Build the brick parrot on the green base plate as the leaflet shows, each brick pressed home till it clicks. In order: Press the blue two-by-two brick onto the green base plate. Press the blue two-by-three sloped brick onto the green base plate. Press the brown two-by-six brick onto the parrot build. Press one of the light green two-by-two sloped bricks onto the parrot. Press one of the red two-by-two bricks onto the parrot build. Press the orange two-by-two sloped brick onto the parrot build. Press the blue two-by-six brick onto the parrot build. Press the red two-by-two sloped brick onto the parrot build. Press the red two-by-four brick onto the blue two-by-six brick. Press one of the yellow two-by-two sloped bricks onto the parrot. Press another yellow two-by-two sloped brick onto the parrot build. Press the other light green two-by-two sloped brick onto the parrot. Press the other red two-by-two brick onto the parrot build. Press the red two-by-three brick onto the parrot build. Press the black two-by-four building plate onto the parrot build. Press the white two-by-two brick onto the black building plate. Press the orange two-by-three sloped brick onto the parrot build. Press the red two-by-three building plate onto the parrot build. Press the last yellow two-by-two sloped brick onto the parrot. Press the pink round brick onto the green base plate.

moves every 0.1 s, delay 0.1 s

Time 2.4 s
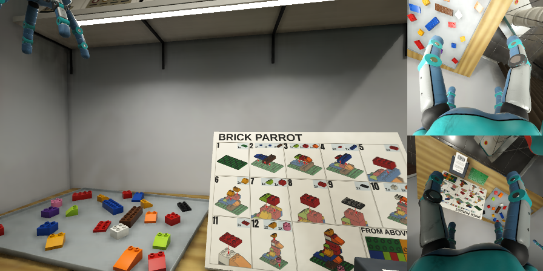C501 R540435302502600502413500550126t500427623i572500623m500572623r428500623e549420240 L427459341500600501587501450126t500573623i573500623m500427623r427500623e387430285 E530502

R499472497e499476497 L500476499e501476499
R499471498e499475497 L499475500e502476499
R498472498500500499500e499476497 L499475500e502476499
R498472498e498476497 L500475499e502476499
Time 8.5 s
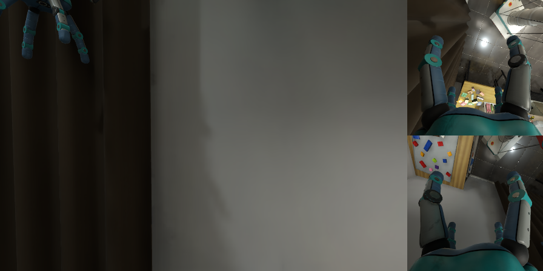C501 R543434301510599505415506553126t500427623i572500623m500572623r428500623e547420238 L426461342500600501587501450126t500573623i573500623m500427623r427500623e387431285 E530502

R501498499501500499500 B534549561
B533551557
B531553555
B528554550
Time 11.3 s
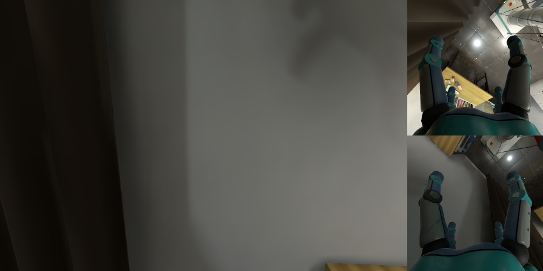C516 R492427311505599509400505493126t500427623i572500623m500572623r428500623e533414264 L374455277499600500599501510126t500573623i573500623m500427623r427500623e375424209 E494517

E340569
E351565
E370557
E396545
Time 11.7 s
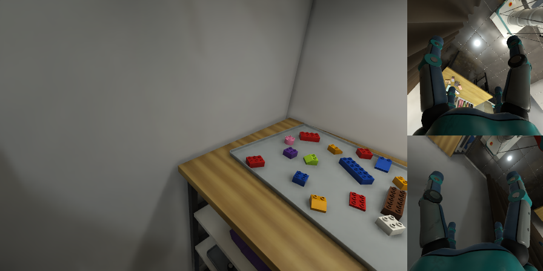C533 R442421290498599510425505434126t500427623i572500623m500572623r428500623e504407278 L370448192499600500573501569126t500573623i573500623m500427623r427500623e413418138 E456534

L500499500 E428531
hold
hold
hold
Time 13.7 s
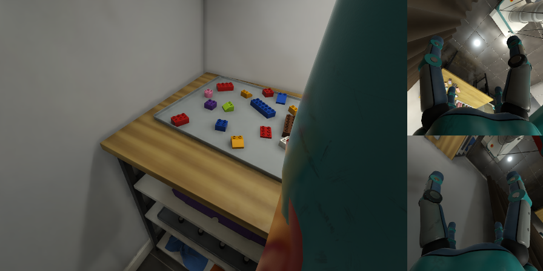C539 R435422280496599509444505417126t500427623i572500623m500572623r428500623e503396288 L391465154499600499554501584126t500573623i573500623m500427623r427500623e430445103 E442540

R506500502e506498507 L506508495
R504501502e506498507 L504508496
R505501504e506498508 L504508497e503509495
R506501504e506498508 L505508497e504507495
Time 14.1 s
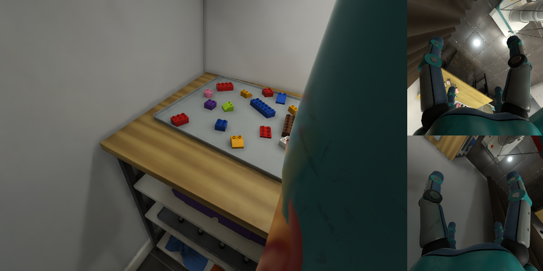C539 R437423281496599509444505417126t500427623i572500623m500572623r428500623e506395292 L393469152499600500553501585126t500573623i573500623m500427623r427500623e431450101 E442540

R506501503e506498507 L506509496e504508495
R506501502e506498507 L505508495
R505500503e506498507 L505508496
R505501504e506499508 L505509496
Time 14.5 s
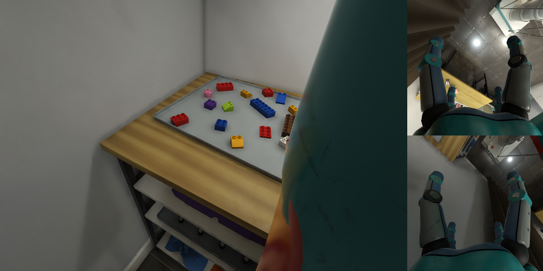C539 R439424282496599509444505417126t500427623i572500623m500572623r428500623e508394295 L395473151499600500553501585126t500573623i573500623m500427623r427500623e432454099 E442540

R514504509e513498519 L511523491e511519489
R526509517e524498535 L519542484e525528480
R534512523e530501543 L525553479e537529476
R537514525 L527555477e545523477
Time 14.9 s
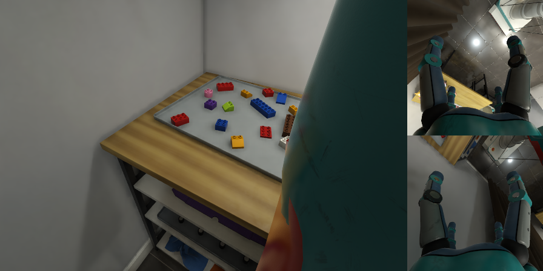C539 R449427289496599509444505417126t500427623i572500623m500572623r428500623e517394307 L401490145499600500553501585126t500573623i573500623m500427623r427500623e442464091 E442540

R537514525 L526554477e545525480
R537514525 L525555477e545531486
R536514524 L525556478
R534514524 L525555479
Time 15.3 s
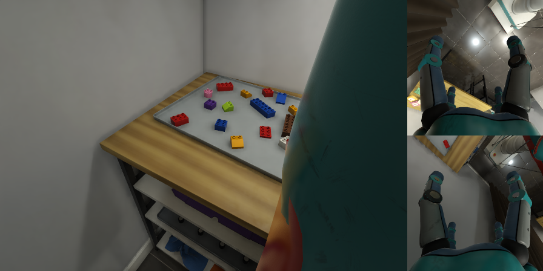C539 R464435300495599509444505417126t500427623i572500623m500572623r428500623e533396321 L412515135499600500553501585126t500573623i573500623m500427623r427500623e462477085 E442540

R532513523 L525554479e547534499
R529511520 L523550480
R525509517 L520545483
R520508514 L517537485
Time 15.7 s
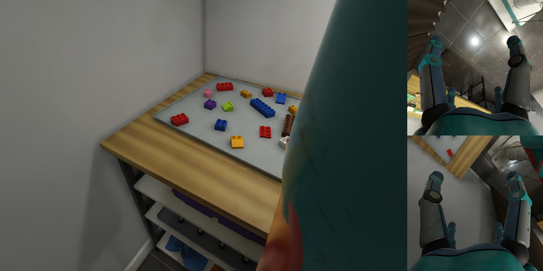C539 R477440308495600509444505417126t500427623i572500623m500572623r428500623e545401330 L421536127499600500553501585126t500573623i573500623m500427623r427500623e481488085 E442540

R514506511501500500500 L513529488e526514506
R509503507e507509510 L509521490e520520508
R505501503e502507507 L505513495e513517507
Re500503503
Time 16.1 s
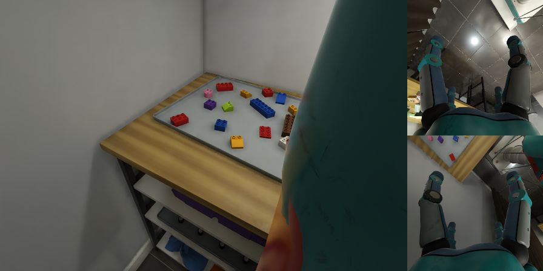C539 R481442312495599510444505417126t500427623i572500623m500572623r428500623e549404334 L426546123499600500553501585126t500573623i573500623m500427623r427500623e490495088 E442540

hold
hold
hold
hold
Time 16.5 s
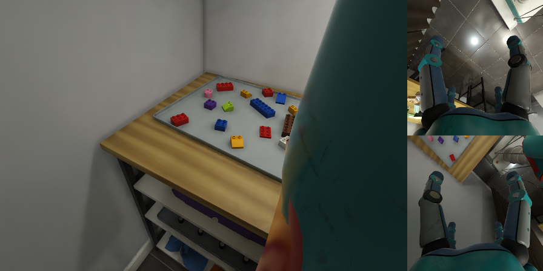C539 R481442312495599510444505417126t500427623i572500623m500572623r428500623e549404334 L426547123499600500553501585126t500573623i573500623m500427623r427500623e490495088 E442540

R500498500
L500498500
R500498500
L500498499
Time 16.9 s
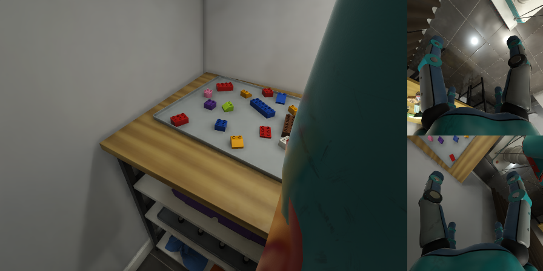C539 R481442312495599510444505417126t500427623i572500623m500572623r428500623e549404334 L426546123499600500553501585126t500573623i573500623m500427623r427500623e490495088 E442540

hold
hold
Ri501500500r499500500
Ri506500498r494500498
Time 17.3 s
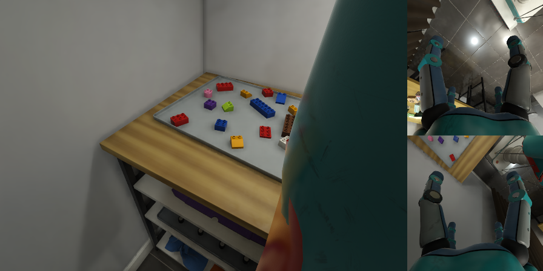C539 R481441312495599510444505417126t500427623i573500623m500572623r427500623e549404334 L426546123499600500553501585126t500573623i573500623m500427623r427500623e490495088 E442540

R501499500i512500494r488500494
Ri518500489r482500489
Ri516500489r484500489
Ri512500491r488500491
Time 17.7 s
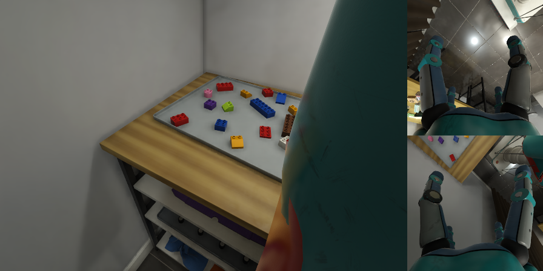C539 R481441312495599510444505417126t500427623i589500614m500572623r411500614e549404334 L426546123499600500553501585126t500573623i573500623m500427623r427500623e490495088 E442540

Ri507500494r493500494
hold
hold
hold
R500499500500501500500
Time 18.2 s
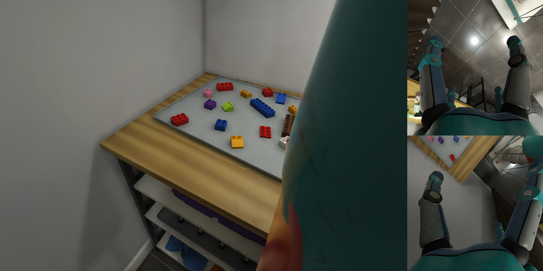C539 R481441312495599510444505417126t500427623i596500609m500572623r404500609e549404334 L426546123499600500553501585126t500573623i573500623m500427623r427500623e490495088 E442540

R499500501
R497502501500502500500
R495504502500502499500e493504504
R494506503501503499500e491505506
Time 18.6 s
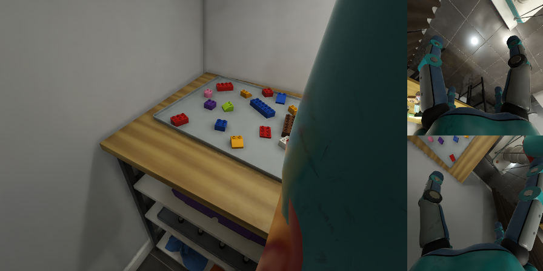C539 R480442312496599510442505418126t500427623i596500608m500572623r404500608e547405335 L426546123499600500553501585126t500573623i573500623m500427623r427500623e490495088 E442540

R493507504501504500500e491506506
R492508505501504500500e491506507
R492510505500505499500e489508508
R490511505500506500500e487509509
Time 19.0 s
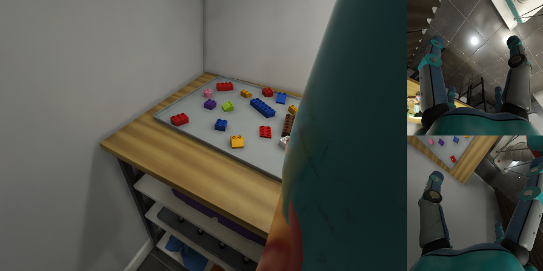C539 R477446314497599511438507422126t500427623i596500608m500572623r404500608e543408338 L426546123499600500553501585126t500573623i573500623m500427623r427500623e490495088 E442540

R489513506500507500500e486511510
R488515507500508500500e486513511
R488517508500508500500e485515511
R487518508500509501500e485518512
